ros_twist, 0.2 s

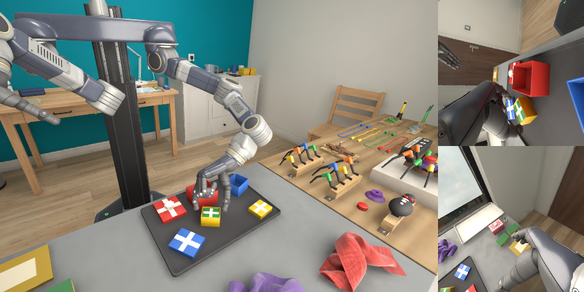R 582 -88 272, 24 62 -75, 72 -63 -29, 96, tips 15 -12 123, 21 106 124, 4 106 125, -13 107 122, -28 104 102. L 623 263 55, 54 -20 -82, 35 94 0, 39, tips 15 -10 125, 15 -83 126, 6 -44 74, -10 -40 66, -21 -39 59. Base. Camera 1029 140 451, -84 29 -45, 31 95 4

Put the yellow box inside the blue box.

right_twist: {linear: {x: 0.000, y: 0.000, z: 0.000}, angular: {x: 0.00, y: 0.00, z: 0.00}}
right_gripper: {position: 0.096}
right_thumb: {thumb_x: 0.000, thumb_y: 0.000, thumb_z: 0.000}
right_index: {index_x: 0.000, index_y: 0.000, index_z: 0.000}
right_middle: {middle_x: 0.000, middle_y: 0.000, middle_z: 0.000}
right_ring: {ring_x: 0.000, ring_y: 0.000, ring_z: 0.000}
right_little: {little_x: 0.000, little_y: 0.000, little_z: 0.000}
left_twist: {linear: {x: 0.004, y: 0.008, z: -0.028}, angular: {x: -0.05, y: -0.01, z: 0.04}}
left_gripper: {position: 0.038}
left_thumb: {thumb_x: 0.000, thumb_y: 0.000, thumb_z: 0.000}
left_index: {index_x: 0.000, index_y: 0.000, index_z: 0.000}
left_middle: {middle_x: 0.000, middle_y: 0.000, middle_z: 0.000}
left_ring: {ring_x: 0.000, ring_y: 0.000, ring_z: 0.000}
left_little: {little_x: 0.000, little_y: 0.000, little_z: 0.000}
cmd_vel: {linear: {x: 0.000, y: 0.000}, angular: {z: 0.00}}
